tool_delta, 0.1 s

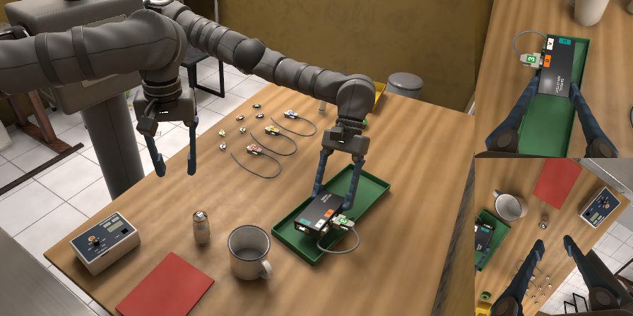R -123 447 509, 2 100 -2, -100 2 -6, 44. L 227 601 564, -19 83 -52, -74 23 63, 64. Camera 657, 0 64 77, 100 0 0

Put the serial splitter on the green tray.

R500500500 L490505517501499501490
